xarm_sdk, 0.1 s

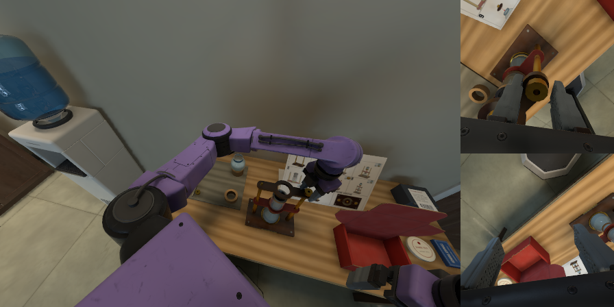R 281 -159 414, 0 0 -100, 0 100 0, 94. L 490 30 298, 0 0 -100, -50 -87 0, 39. Base. Head 43 48. Camera 108 54 793, 49 46 -74, 68 -73 0
right.set_servo_cartesian([280.9, -158.9, 414.3, 180.0, 0.0, 180.0])
right.set_gripper_position(850)
left.set_servo_cartesian([490.1, 30.1, 297.9, -179.7, 0.0, -30.0])
left.set_gripper_position(350)
base.move(0.0, 0.0, 0.0)
head.move(43.0, 47.9)

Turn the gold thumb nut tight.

right.set_servo_cartesian([280.7, -159.1, 414.3, 180.0, 0.0, 179.9])
left.set_servo_cartesian([490.0, 29.7, 298.1, -179.7, 0.0, -30.2])
left.set_gripper_position(349)
